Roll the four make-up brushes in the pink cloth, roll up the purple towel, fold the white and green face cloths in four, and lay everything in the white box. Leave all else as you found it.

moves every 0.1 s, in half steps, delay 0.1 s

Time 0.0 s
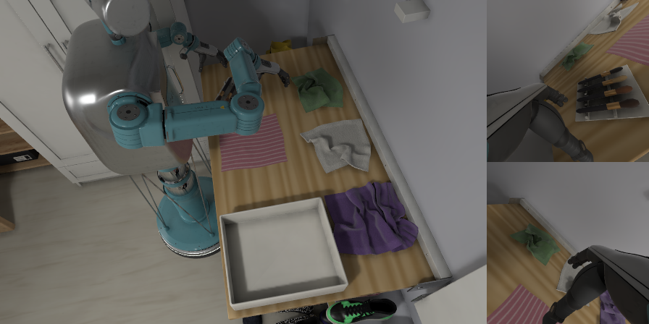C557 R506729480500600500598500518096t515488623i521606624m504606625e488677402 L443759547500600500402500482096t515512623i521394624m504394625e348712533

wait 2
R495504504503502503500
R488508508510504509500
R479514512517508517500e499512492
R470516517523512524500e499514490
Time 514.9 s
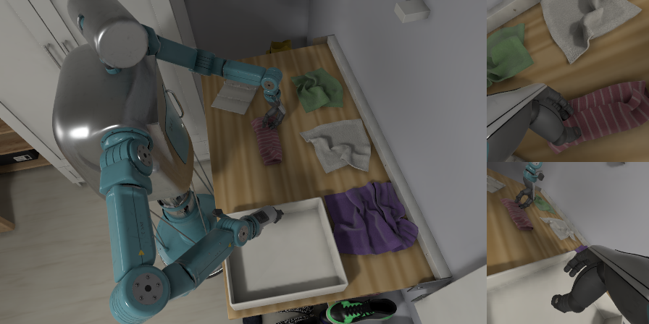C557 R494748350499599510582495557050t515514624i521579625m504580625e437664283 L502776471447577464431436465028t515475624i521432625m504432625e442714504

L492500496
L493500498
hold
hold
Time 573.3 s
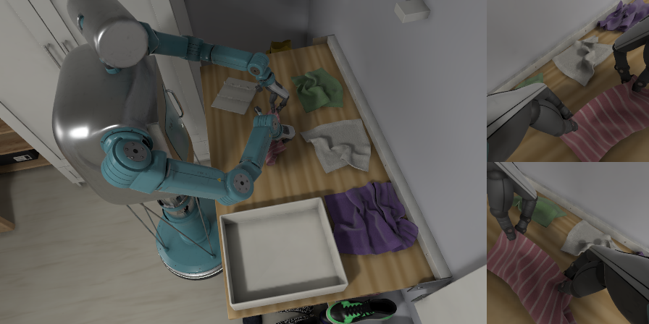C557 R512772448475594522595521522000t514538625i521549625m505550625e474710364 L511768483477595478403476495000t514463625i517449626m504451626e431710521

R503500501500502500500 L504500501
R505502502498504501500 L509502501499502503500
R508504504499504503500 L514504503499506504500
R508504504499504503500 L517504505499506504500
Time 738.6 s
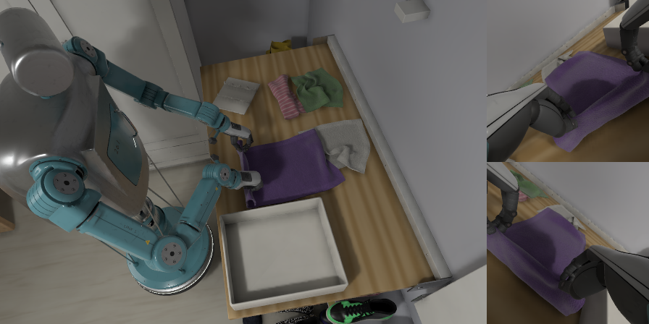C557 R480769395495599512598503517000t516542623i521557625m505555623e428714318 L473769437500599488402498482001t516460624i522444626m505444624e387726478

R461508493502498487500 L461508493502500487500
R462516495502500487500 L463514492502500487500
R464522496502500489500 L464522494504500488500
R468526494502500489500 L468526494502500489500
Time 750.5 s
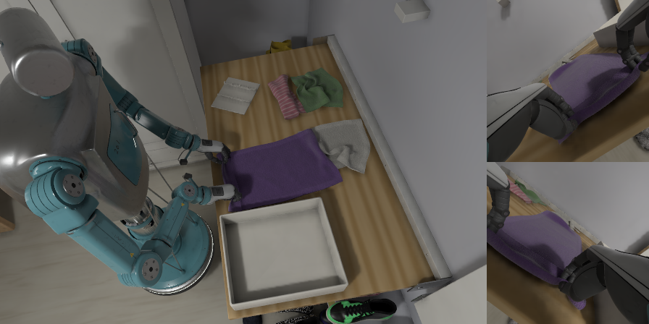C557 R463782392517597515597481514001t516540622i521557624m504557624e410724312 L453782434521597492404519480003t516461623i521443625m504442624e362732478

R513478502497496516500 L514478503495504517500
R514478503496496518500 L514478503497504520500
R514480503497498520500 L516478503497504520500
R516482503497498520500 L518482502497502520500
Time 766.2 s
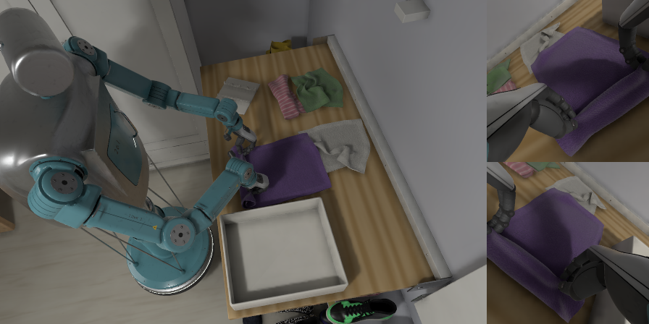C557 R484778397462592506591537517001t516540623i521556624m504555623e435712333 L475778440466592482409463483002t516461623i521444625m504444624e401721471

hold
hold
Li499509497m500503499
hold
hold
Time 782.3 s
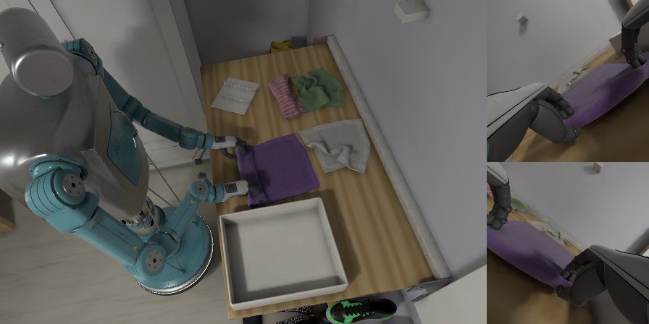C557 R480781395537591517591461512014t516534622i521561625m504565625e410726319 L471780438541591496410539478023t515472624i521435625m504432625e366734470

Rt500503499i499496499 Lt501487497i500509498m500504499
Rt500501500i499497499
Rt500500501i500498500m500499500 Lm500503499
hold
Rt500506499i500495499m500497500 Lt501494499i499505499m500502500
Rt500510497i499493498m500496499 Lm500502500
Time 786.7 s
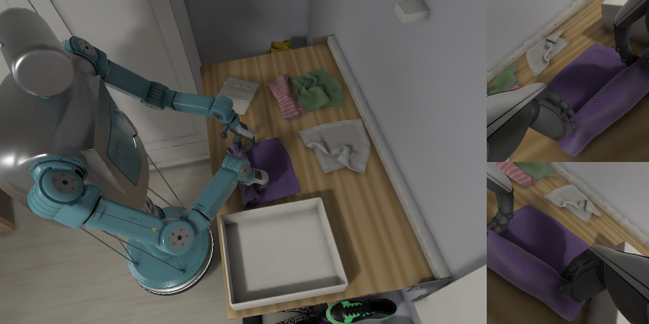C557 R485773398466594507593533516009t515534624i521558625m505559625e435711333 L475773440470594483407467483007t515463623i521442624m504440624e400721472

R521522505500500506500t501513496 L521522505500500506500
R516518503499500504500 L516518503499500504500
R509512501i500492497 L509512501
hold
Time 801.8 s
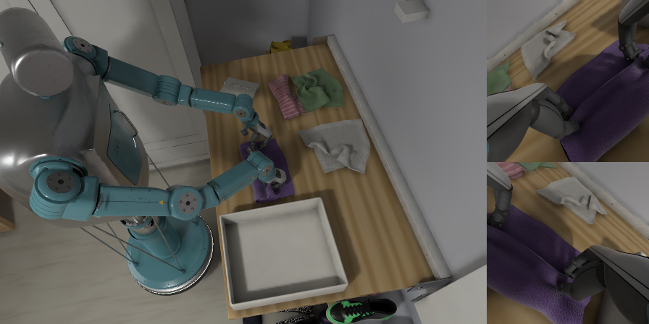C557 R499780402466594506593533517005t516537624i521557625m504557625e439705350 L490780446470594482407467483005t516465624i521445625m505443625e412712467

R509502501504498482500t499494500i500505500m500506500 L507502502503500484500t499505500i500491500m499493500
R509502501504498482500t499496500i500502500m500503500e494512472 L509500501502500482500t499503500i500494500m499496500
R507500502503500484500t499491500i500507500m501507500 L507500502502500482500t499508500i500490500m500492500
R507496502503500484500t499495500i500503500m500502500 L504496501502500482500t500504500i500498500m500498500
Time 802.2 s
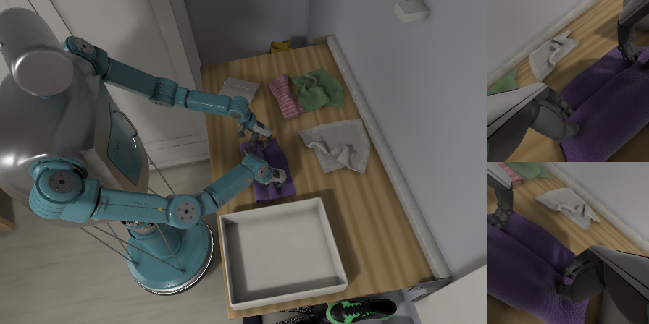C557 R501780403478597508596521518018t515530624i521563625m504563625e438708345 L492780446482597484404479483019t515470625i521436625m504436625e408716469

R505490502502500482500t500490500i500507500m500507500 L506488500502500482500t500509499i500494500m500494500
R504482501504500482500t500494500i500502500m500502500 L506482500503502484500t500503500i500499500m500498500
R504474501505500483500t500490500i500507500m500507500 L504474501503500484500t500506500i500493500m500493500
R502472499503500486500t500498500i500502500m500503500 L500472500503500484500t500501500i500497500m500497500
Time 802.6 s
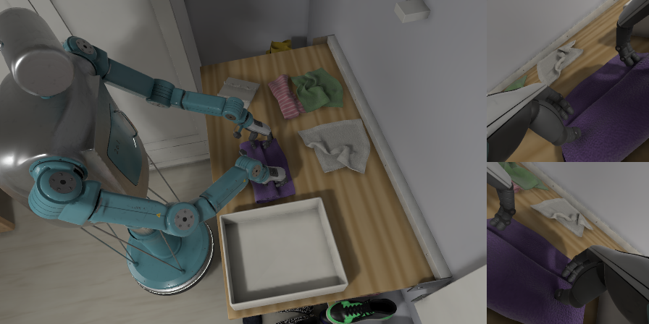C557 R503776403489599510598509519029t515523624i521567625m504567625e436710340 L493777447492599486402490483028t515476624i521433625m504433625e403719471

R493468498502502487500t500497500i500506500m500506500 L493468498502498487500t500504500i500494500m500494500
R485464495502502489500t501500500i500503500m500503500 L486464497502498489500t500501500i500498500m500498500
R478462493502500489500t500498500i500504500m500504500 L478462493503498490500t500504500i500496500m500496500e473512520
R472466493501500491500 L472466493501500491500t500502500i500498500m500498500
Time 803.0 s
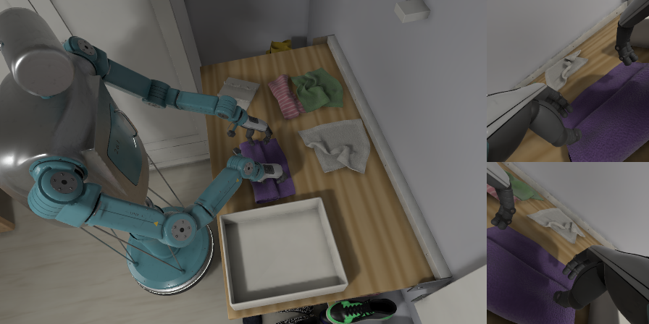C557 R500769402498599512598500518037t515521624i521573625m504573625e434712333 L491769446501599488402499482035t515478624i521428625m504428625e398722475

R470476494501502491500i500502500m500502500 L469476492501500491500t501503500i500498500m500498500
R468486494502502493500t500499500i500502500 L468486494501500491500i500498500m500498500
R466494493502500493500t500499500m500501500 L466494493502498493500i500499500
R463498492502500493500e482510473 L464496494502498493500t500501500
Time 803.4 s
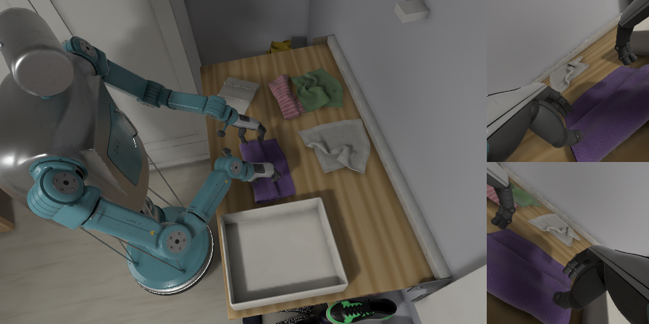C557 R494765401504599513598494517041t515519624i521575626m504575625e431715327 L484766445508599489402505481041t515481624i521425625m504425626e391725478

R466500493e486508478 L468498492
R475500496501500496500e488506485 L475500494501500497500
R487502498499500498500 L487500498
R496500499
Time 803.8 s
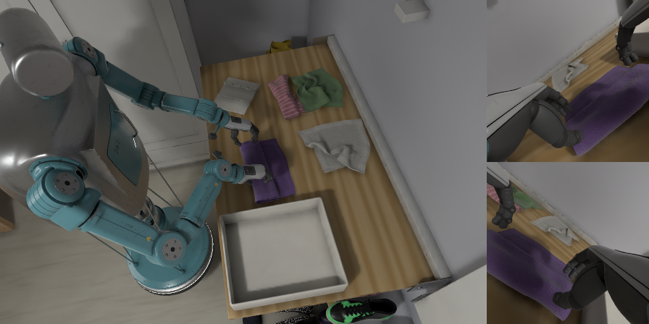C557 R489765399507599513598491517041t515519624i521575626m504575625e428716323 L479765443510599490402508481041t515481624i521425625m504425626e386727478

L500500500
hold
R500500500
R497502499501500497500t500499500m500501500 L496502501501500496500t500501500i500499500
R493506498502502493500 L489506500501500491500
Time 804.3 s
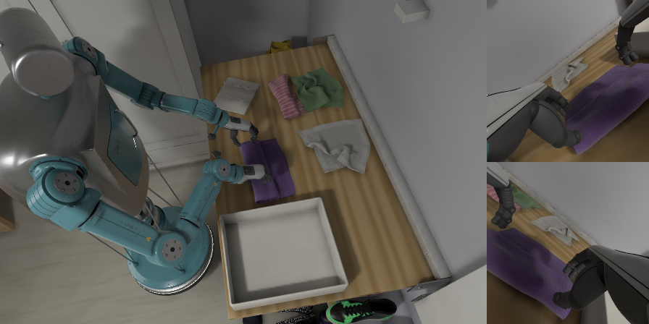C557 R489765400507599513598491517041t515519624i521575626m504575625e428716323 L479765443511599490402508481041t515481624i521425625m504425626e385727478

R487512498503502486500t500498500i500501500m500501500 L483512500503500484500t500502500i500498500m500499500
R483516500503502480500m500501500 L480518499503498480500i500499500
R487520500503504478500 L483522500503498478500t500501500
R492524501503504480500 L489524500503498480500
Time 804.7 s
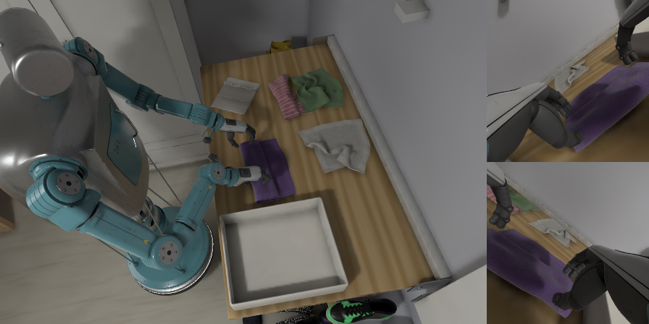C557 R486768399518597515597480515044t515517624i521576626m504576625e422720322 L476768443522597492404520480044t515483624i521424625m504424626e376730478

R496530499505502483500 L496528499504498482500
R497532499503500486500 L497532499503498484500
R497534499502502487500 L497534499502498487500
R498536501502502487500 L500536500502498489500
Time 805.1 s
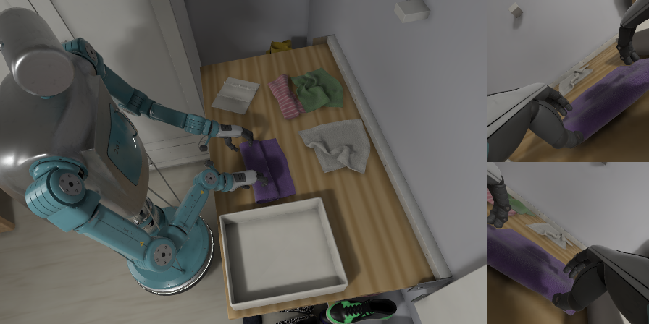C557 R486775399531594517594467513044t515517624i521576626m504577625e417724323 L476775443535593494408534479044t515483624i521424625m504424626e371732475

R500536500503502490500t500501500m500499500 L500536500501498491500
R502530499502500493500 L500530500500500494500
R502520499 L500520500501500496500
hold
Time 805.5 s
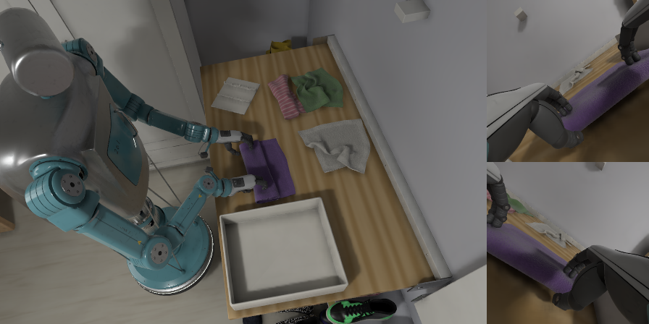C557 R486780399536592518592462512043t515518624i521576626m504576625e414726325 L476780444540592495410538479044t515483624i521424625m504424625e369733471

hold
hold
Rt500502500i500498500m500499500 Lt500497500i500502500m500501500
R503500501t501506499i500495499m500498499 L503500501t500493499i500504499m500502499
R504500501t501500500i500499500m500499500e509496501 L504500501t500496500i500504500m500504500
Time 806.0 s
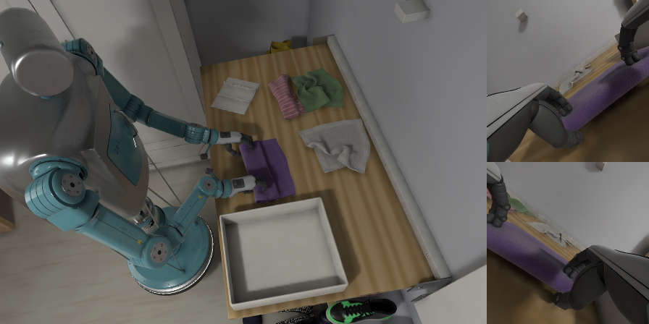C557 R486781399536592518592462512040t515520624i521575625m504575625e414726325 L476781443540591495410539479040t515480624i521425625m504425625e369733470

R505498502499500498500t500503500i500497500m500498500 L504500501t500497500i500502500m500502500
R504498501t500500501 L506498500t500494499i500504500m500503500
R505498502t500503500i500495500m500496500 Lt501489498i500507499m500504499
Rt500504500i500496500m500496500 L504500501i500507499m500504499
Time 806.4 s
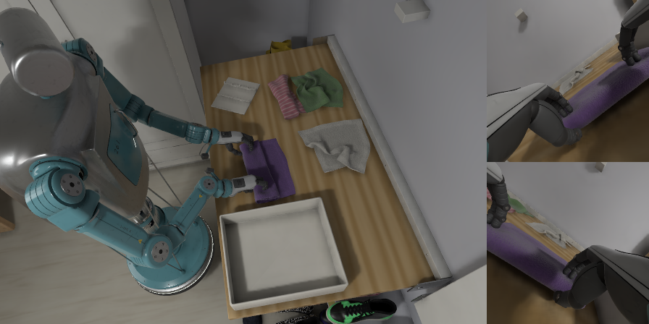C557 R487780400537591518591461512036t516522624i521572625m504573625e415726325 L477780444540591496410539479030t515474623i521430625m504428625e370733470

R504500501502502499500m500496500 L504500501501500497500t500492499i500506499m500504500
Rt500504499i500498499m500499500 Lt500494499i500505499m500504500
R500502500500500500500t500508499i500495499m500498500
Rt500511497i500492498m500497499 Lt500495499i499505499m500504499
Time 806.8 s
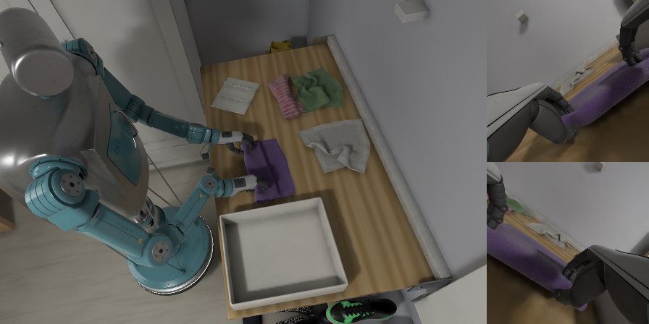C557 R488780400537591518591460511028t516526624i521568625m504570625e415726326 L477780444541591496411540479020t516468623i521434624m504432625e370733470

Lt500497500i499503500m500503500
Rm500497499 Lt500499500i500502500m500502500
Rt500502500i500498500m500498500 Lt500500501i500501500
Rt500499501i500499500m500499500 Lt500501500
Rt500502500i500497500m500498500 Lt500497500i500503500m500503500
Rt500505499i499495499m500497499 Lt501492498i500505499m500504499
Rt500506498 Lt501491498i500506499
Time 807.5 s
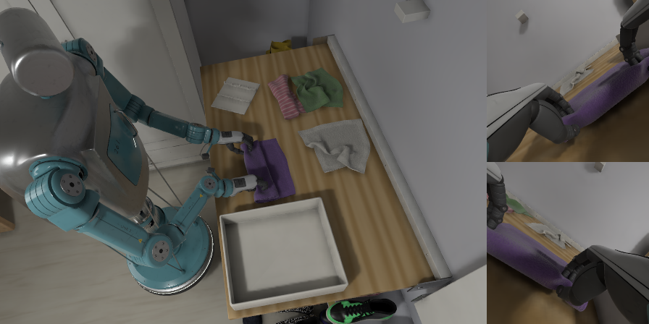C557 R488780400537591518591461511018t516532623i521563624m504567625e415726326 L477780444541591496411540479019t515469624i521436625m504434625e370733470

Rt500506499m500496500 Lt501491498m500504499
Ri500496499 Li500506499
Lm501504499
Rt500506499i500495499m500497499 Lt500492498m501505499
Ri500494499m500496499 Li499506498
hold
Rt500506498 Li499507498
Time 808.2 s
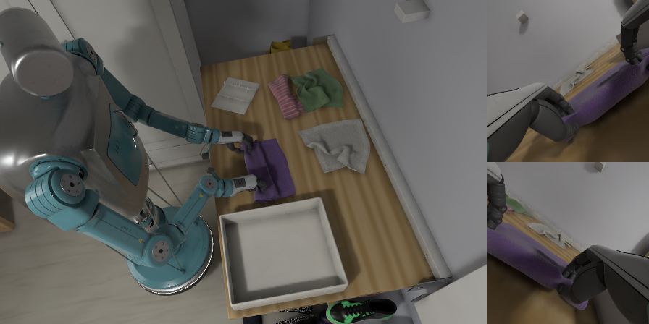C557 R488780400537591518591461511012t516535623i521561625m504564625e415726326 L477780444542591496411540479014t516466624i521437625m504436625e370733470

R498502501i500494498m501496499 L497502499
R484502497 L484502497m500504499
R468502494500498500500t500506498 L468502494e476502511
R450500490 L452500492501502502500t501491497e463502515
R439500490498496501500 L441500489
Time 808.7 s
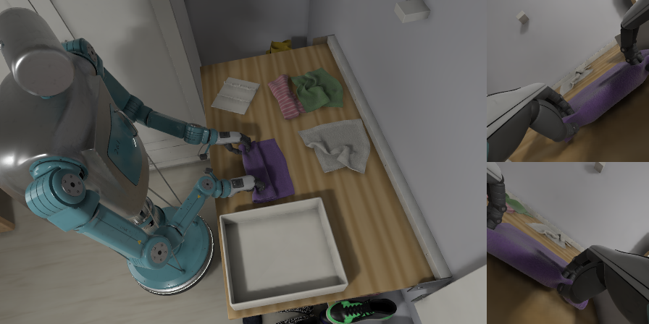C557 R482780399537591518591460512011t516536623i521561624m505564625e411727323 L472780443541591496410540480014t515466624i521438625m504436625e365734472

R436500489 L439502490499504503500
R442502491499496503500e475502473 L443502491
R448502491e480500475 L450502492499502504500
R455502493499498504500 L457502492
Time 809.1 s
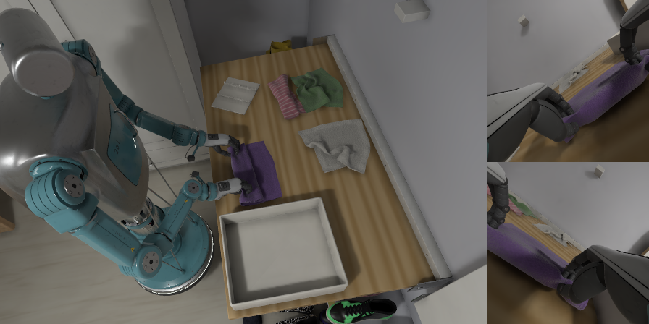C557 R472780397536591518591461514011t517536623i521561624m505563625e406727317 L461780441540591495410539481014t516466623i521438625m504436625e355733473

R461500493499498504500 L464500494499502504500
R466500495499498504500 L468500494499502504500
R473502495498498505500 L475500494499502504500
R480502497498498505500 L480500497500502506500m500504499
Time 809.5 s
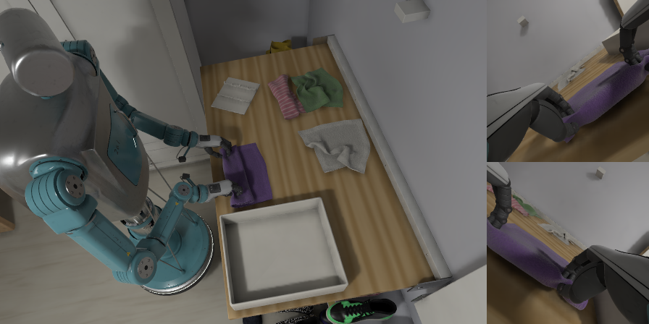C557 R464780395533592518592464516011t517536623i521561624m505563625e403727314 L454780439537593494408536482014t516466623i521438625m504437625e350733474

R484500497498500507500 L484502497500500506500
R489500498500500506500 L489502498498500507500
R496498499498498507500 L496498499498500507500
R503496501497498510500 L503496501500502511500
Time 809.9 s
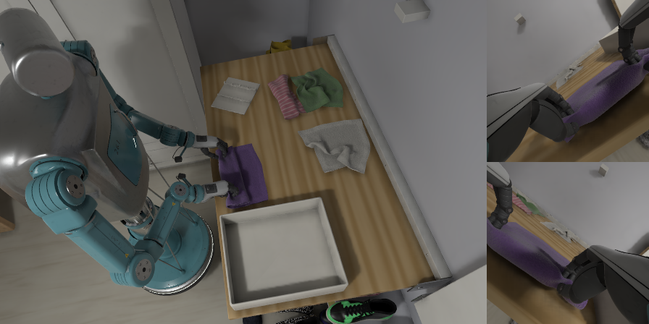C557 R461780395529594518593468516011t517536623i521560624m505563625e403727313 L451780439533594494407532482014t516466623i521438625m504437625e350732475

R511488502497500516500 L511490502497500516500
R520482503497502522500 L520482503495500523500
R527478505496500525500 L527478505494500525500m500504499e562496520
R532478506495500527500 L532478506497500527500
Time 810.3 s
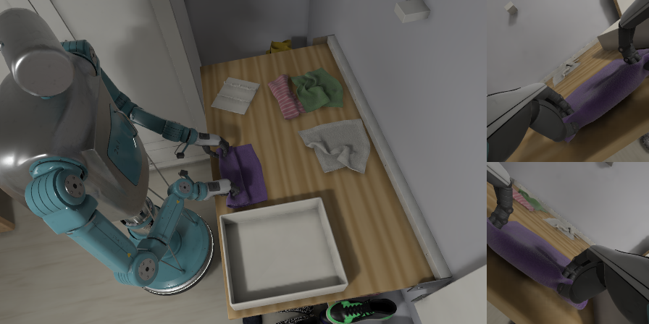C557 R463777395518597515596480517010t516536623i521560624m505562624e409725314 L453777439521597491404519482013t516466623i521438625m504438625e359732479

R534482507496500525500 L534482507496500525500
R537484508496500525500 L536484506495500523500
R539488509495500523500e550478522 L539488509495500523500i500506498
R541488509497500522500 L542490510495500523500
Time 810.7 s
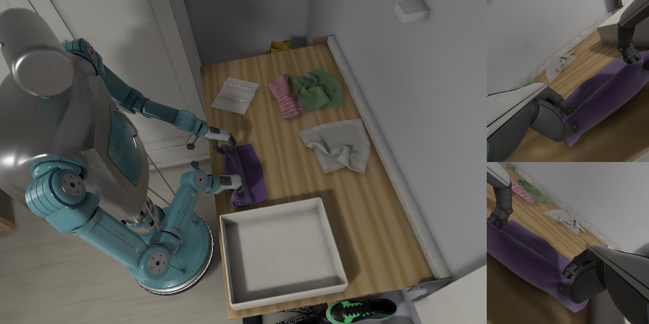C557 R469774397500599512598498518010t516536623i521560624m505562624e419722319 L460774440504599489402502482012t516466623i521439625m504439625e372731479

R541494509497500520500 L542494510497500520500
R541498509496500518500 L541498509496500518500
R541500509498500518500 L541500509498500518500
R541502509498500518500 L541502509497500516500
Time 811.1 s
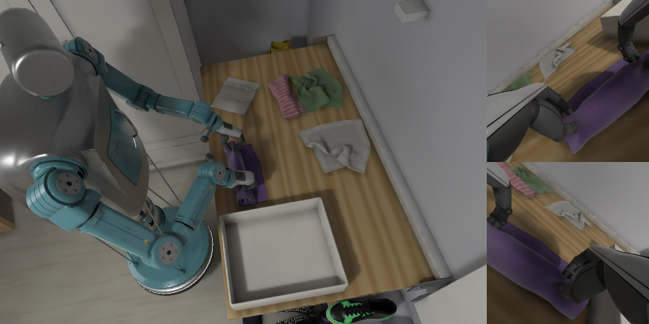C557 R478773399484598509597514518009t516536623i521560624m505562624e427718325 L469773443488598486403485482011t516466623i521439624m504439625e385728477

R539504509497500516500 L539504509497500516500
R539504507497500514500 L539506509497500516500
R539506507497500516500 L539506509497500516500
R539510507497500516500i500495499 L539508507497500516500
